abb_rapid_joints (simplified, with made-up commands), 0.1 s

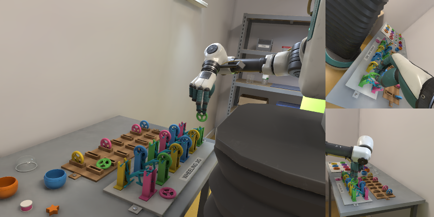R joints 0 67 73 -73 93 72, 326 -439 140, 1 5 -100, 0 100 5, 2, tips 15 36 124, 24 53 125, 7 54 125, -10 43 56, -22 42 51. Torso joints 370. Base. Camera 93 383 359, 41 -87 -26, -89 -45 10
MoveAbsJ [-0.5,66.8,72.8,-73.4,93.1,72.1], v10, fine, tool0;
g_MoveTo 2.0;
Set_thumb [15.1,36.4,123.8];
Set_index [24.2,52.9,125.2];
Set_middle [6.7,54.0,124.8];
Set_ring [-10.0,43.2,55.8];
Set_little [-22.0,42.2,50.8];
Set_torso [369.6];
Set_base [0.0,0.0,0.0];

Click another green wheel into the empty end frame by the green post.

MoveAbsJ [-1.8,67.6,73.0,-72.3,92.5,71.7], v60, fine, tool0;
g_MoveTo 0.3;
Set_thumb [17.1,54.2,116.9];
Set_index [21.6,43.4,121.3];
Set_middle [5.5,46.3,120.8];
Set_ring [-10.3,42.6,56.0];
Set_little [-21.5,41.8,51.1];
